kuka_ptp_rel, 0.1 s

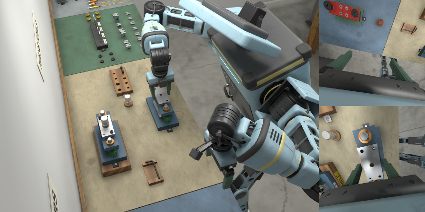R joints 117 43 -93 125 -86 88 -8, 380 -157 1008, 0 -1 -100, -100 0 0, 60. L joints 146 72 -92 109 112 -115 42, 376 398 1204, 0 0 -100, 0 -100 0, 110. Torso joints 457. Base. Camera 679 897 2060, -18 -67 -72, -95 30 -4

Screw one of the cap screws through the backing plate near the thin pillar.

R: PTP_REL {A1 0.74, A2 1.74, A3 0.81, A4 -0.40, A5 1.24, A6 1.10, A7 -3.03}
R: GRIP(24.9)
L: PTP_REL {A1 0.01, A2 -0.09, A3 0.01, A4 0.02, A5 0.04, A6 0.01, A7 0.11}
